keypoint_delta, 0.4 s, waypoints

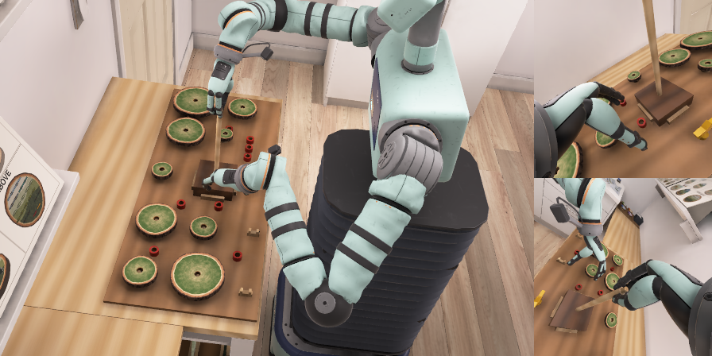R -26 823 998, 1 100 1, -44 1 -90, 2, tips 12 32 104, 20 49 106, 5 44 104. L 6 972 892, 6 93 37, 98 0 -18, 76, tips 12 5 105, 18 -84 106, 4 -83 106. Base. Camera 1083, 7 72 69, 99 -10 0

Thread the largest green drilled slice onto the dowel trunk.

R500499501496501493500501501t504509497i499491497m500500500 L499500500505500499496500500t500500500i500500500m500500500 B500500500
